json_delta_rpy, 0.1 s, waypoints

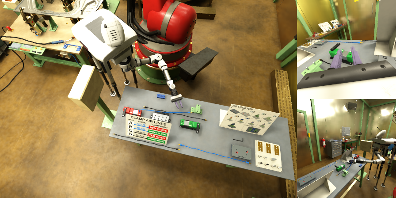R 916 111 156, 90 -42 -9, -43 -90 0, 29. Base. Camera 1109 -469 1615, -30 26 -92, 69 73 -2

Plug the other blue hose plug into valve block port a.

{"arm": {"position": {"x": 24.1, "y": 20.2, "z": -18.7}, "rotation": {"roll": 0.6, "pitch": 12.9, "yaw": 18.1}}}
